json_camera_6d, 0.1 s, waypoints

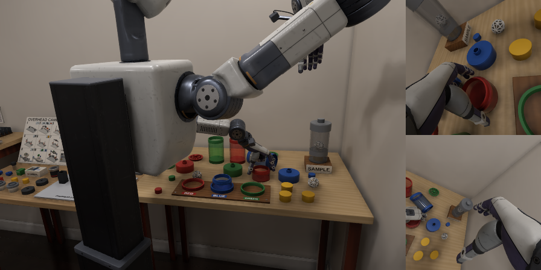R 353 -234 976, 5 95 30, 48 -29 83, 96, tips 15 -12 123, 21 106 124, 4 106 125, -13 107 122, -28 104 102. L 256 154 1231, 5 95 30, -96 13 -25, 96, tips 15 9 124, 23 -103 125, 6 -103 125, -10 -40 66, -21 -39 60. Base. Camera 1391, -5 -95 -30
{"right": {"position": [0.353, -0.234, 0.976], "rotation": [-0.875, -0.105, 0.473, 0.482, -0.286, 0.829], "gripper": 0.096, "thumb": [0.015, -0.012, 0.123], "index": [0.021, 0.106, 0.124], "middle": [0.004, 0.106, 0.125], "ring": [-0.013, 0.107, 0.122], "little": [-0.028, 0.104, 0.102]}, "left": {"position": [0.256, 0.154, 1.231], "rotation": [0.275, 0.274, -0.922, -0.960, 0.125, -0.249], "gripper": 0.096, "thumb": [0.015, 0.009, 0.124], "index": [0.023, -0.103, 0.125], "middle": [0.006, -0.103, 0.125], "ring": [-0.010, -0.040, 0.066], "little": [-0.021, -0.039, 0.060]}, "base": [0.000, 0.000, 0.000]}

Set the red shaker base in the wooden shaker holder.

{"right": {"position": [0.353, -0.234, 0.975], "rotation": [-0.875, -0.105, 0.473, 0.482, -0.286, 0.828], "gripper": 0.096, "thumb": [0.015, -0.012, 0.123], "index": [0.021, 0.106, 0.124], "middle": [0.004, 0.106, 0.125], "ring": [-0.013, 0.107, 0.122], "little": [-0.028, 0.104, 0.102]}, "left": {"position": [0.256, 0.160, 1.233], "rotation": [0.285, 0.275, -0.918, -0.957, 0.134, -0.257], "gripper": 0.096, "thumb": [0.015, 0.009, 0.124], "index": [0.023, -0.104, 0.125], "middle": [0.006, -0.103, 0.125], "ring": [-0.010, -0.040, 0.066], "little": [-0.021, -0.039, 0.060]}, "base": [0.000, 0.000, 0.000]}
